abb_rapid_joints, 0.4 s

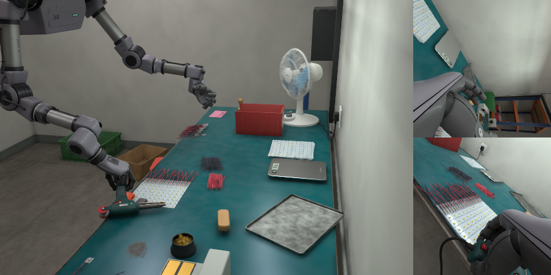R joints -10 7 86 32 -45 -33, 378 -261 50, -3 9 -100, 93 36 0, 30, tips 15 23 124, 22 69 125, 5 68 125, -12 43 56, -28 40 51. L joints 23 14 56 105 -69 21, 569 151 299, -6 -96 28, -88 19 44, 58, tips 15 -10 124, 24 -84 126, 5 -84 125, -14 -83 122, -36 -84 109. Torso joints 674. Base. Camera 1023 -1334 683, -27 90 -35, 96 27 -4
T_ROB_R: MoveAbsJ [-10.3,7.3,85.8,32.0,-44.6,-32.9], vmax, fine, tool0;
T_ROB_R: g_MoveTo 30.2;
T_ROB_R: Set_thumb [14.5,23.4,124.1];
T_ROB_R: Set_index [22.5,69.3,125.3];
T_ROB_R: Set_middle [5.0,68.0,125.4];
T_ROB_R: Set_ring [-11.7,42.6,56.0];
T_ROB_R: Set_little [-27.7,40.1,51.1];
T_ROB_L: MoveAbsJ [22.8,14.3,56.3,105.0,-69.1,21.4], vmax, fine, tool0;
T_ROB_L: g_MoveTo 58.3;
T_ROB_L: Set_thumb [15.0,-10.3,124.3];
T_ROB_L: Set_index [23.8,-83.6,125.8];
T_ROB_L: Set_middle [5.0,-83.8,125.3];
T_ROB_L: Set_ring [-14.0,-83.5,121.7];
T_ROB_L: Set_little [-35.9,-84.2,109.4];
Set_torso [673.6];
Set_base [0.0,0.0,0.0];

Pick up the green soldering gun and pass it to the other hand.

T_ROB_R: MoveAbsJ [-5.8,18.8,83.5,59.3,-55.8,-32.5], vmax, fine, tool0;
T_ROB_R: g_MoveTo 15.6;
T_ROB_R: Set_thumb [19.8,64.9,106.0];
T_ROB_R: Set_index [20.5,46.3,117.3];
T_ROB_R: Set_middle [5.0,47.8,116.3];
T_ROB_R: Set_ring [-11.6,42.3,56.2];
T_ROB_R: Set_little [-27.6,40.3,51.1];
T_ROB_L: MoveAbsJ [22.9,14.3,56.3,105.0,-69.1,21.4], vmax, fine, tool0;
T_ROB_L: g_MoveTo 58.4;
T_ROB_L: Set_thumb [14.8,-10.7,124.2];
T_ROB_L: Set_index [23.8,-84.0,125.8];
T_ROB_L: Set_middle [5.0,-83.6,125.3];
T_ROB_L: Set_ring [-14.4,-84.1,121.7];
T_ROB_L: Set_little [-35.9,-84.6,109.5];
